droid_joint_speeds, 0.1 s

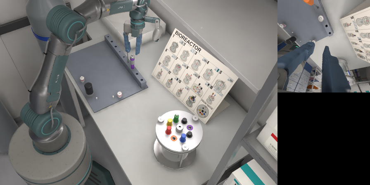R joints 9 27 84 -7 81 153, 557 -109 257, -21 -9 -97, 35 -94 1, 28. Torso joints 174. Base. Camera -247 -668 1223, 50 34 -80, 56 -83 0

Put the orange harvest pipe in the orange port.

[-0.43, 0.43, -0.64, -0.09, 0.30, -0.20, 0.68, 0.000, 0.000, 0.000, 0.00]
